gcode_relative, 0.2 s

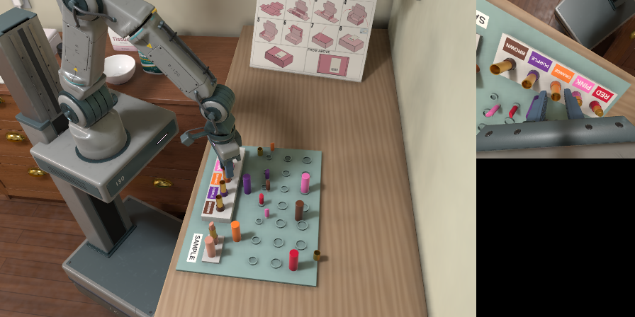R 462 63 74, 1 1 -100, -82 58 0, 29. Camera 927 -548 912, -39 57 -72, 86 51 -6

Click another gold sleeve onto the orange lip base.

G91 G1 X0.0 Y0.0 Z0.0 A0.0 B0.0 C0.0 S38.2
